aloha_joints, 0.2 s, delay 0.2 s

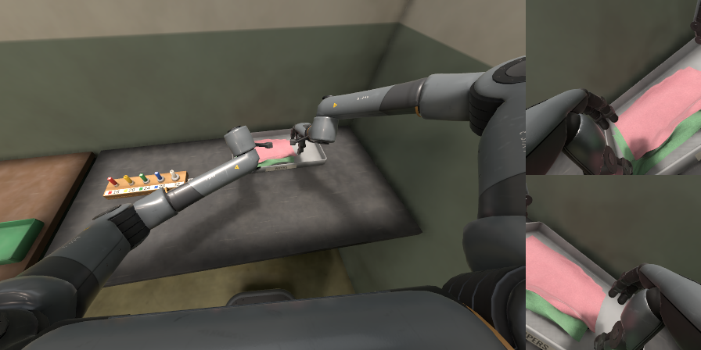R joints 93 57 -115 83 -126 25 -104, 677 -193 916, 16 2 -99, 98 8 17, 58, tips 17 10 124, 27 84 125, 6 84 125, -16 84 121. L joints 43 24 -56 89 6 -73 70, 657 23 917, 16 1 -99, -98 -7 -16, 58, tips 17 -9 124, 27 -84 125, 6 -84 125, -16 -84 121. Torso joints 698. Base. Camera 125 -6 1445, 60 -5 -80, -8 -100 0
[0.753, 0.426, -0.979, 1.548, 0.107, -1.278, 1.222, 0.60, 0.017, -0.009, 0.124, 0.027, -0.084, 0.125, 0.006, -0.084, 0.125, -0.016, -0.084, 0.121, 1.622, 1.002, -2.001, 1.454, -2.206, 0.442, -1.821, 0.60, 0.017, 0.010, 0.124, 0.027, 0.084, 0.125, 0.006, 0.084, 0.125, -0.016, 0.084, 0.121, 0.698, 0.000, 0.000, 0.000]

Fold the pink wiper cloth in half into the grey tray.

[0.613, 0.597, -0.905, 1.926, 0.163, -1.462, 1.188, 1.00, 0.017, 0.013, 0.122, 0.029, -0.104, 0.124, 0.006, -0.107, 0.125, -0.018, -0.107, 0.121, 1.747, 1.276, -2.109, 1.710, -2.103, 0.434, -1.972, 1.00, 0.017, -0.013, 0.122, 0.029, 0.103, 0.125, 0.006, 0.107, 0.125, -0.018, 0.105, 0.121, 0.699, 0.000, 0.000, 0.000]
